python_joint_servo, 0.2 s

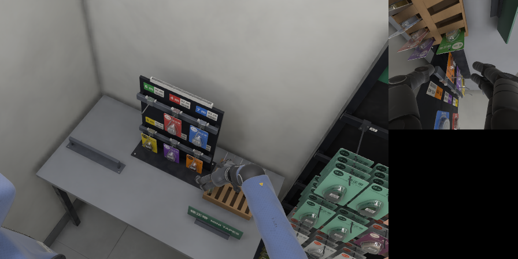R joints 108 67 -119 113 -43 10 -22, 744 -328 182, 27 48 -84, -92 38 -8, 86, tips 0 -55 177, 15 53 178, -15 54 178. Torso joints 631. Base. Camera 31 -493 1533, 53 20 -82, 45 -89 8
arm.servo_j([1.879, 1.175, -2.083, 1.973, -0.759, 0.169, -0.381])
arm.gripper.move(0.086)
arm.move_thumb(0.000, -0.055, 0.177)
arm.move_index(0.015, 0.053, 0.178)
arm.move_middle(-0.015, 0.054, 0.178)
torso.move(0.631)
base.move(0.000, 0.000, 0.000)

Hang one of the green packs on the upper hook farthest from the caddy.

arm.servo_j([1.897, 1.152, -2.098, 1.893, -0.796, 0.303, -0.555])
arm.gripper.move(0.087)
arm.move_index(0.015, 0.054, 0.178)
